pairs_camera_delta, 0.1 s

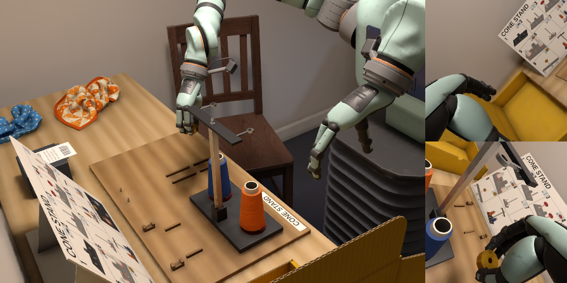R -51 -33 1075, 6 84 54, -48 50 -72, 21, tips 13 19 105, 20 53 105, 5 52 106. L 186 24 656, 7 84 54, 88 -30 36, 81, tips 13 10 103, 18 -89 104, 3 -90 105. Base. Camera 747, -6 -84 -54

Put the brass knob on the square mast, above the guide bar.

R: position x=-4 y=-47 z=-30 rotation rx=-0.4 ry=-5.0 rz=-3.3 grip=-15 thumb thumb_x=+1 thumb_y=+11 thumb_z=-2 index index_x=-1 index_y=-5 index_z=-1 middle middle_x=+0 middle_y=-6 middle_z=-2 | L: position x=+0 y=+0 z=+0 rotation rx=+0.1 ry=+0.0 rz=+0.0 | base forward=+0 left=+0 turn_left=+0.0
